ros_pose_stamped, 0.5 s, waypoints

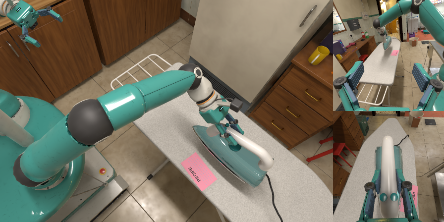R 545 -546 1107, 12 -81 -57, -99 -14 0, 29. L 339 74 1201, 24 -97 -7, -95 -22 -22, 96. Camera 188 -559 1740, 37 30 -88, 71 -70 6
right_pose: {position: {x: 0.5446, y: -0.5457, z: 1.1067}, orientation: {x: 0.670, y: -0.580, z: 0.352, w: 0.302}}
right_gripper: {position: 0.0290}
left_pose: {position: {x: 0.3393, y: 0.0740, z: 1.2012}, orientation: {x: 0.523, y: -0.512, z: 0.579, w: 0.360}}
left_gripper: {position: 0.0960}

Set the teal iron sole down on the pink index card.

right_pose: {position: {x: 0.4601, y: -0.5301, z: 1.0524}, orientation: {x: 0.682, y: -0.563, z: 0.358, w: 0.299}}
right_gripper: {position: 0.0004}
left_pose: {position: {x: 0.3380, y: 0.0750, z: 1.2015}, orientation: {x: 0.522, y: -0.512, z: 0.579, w: 0.360}}
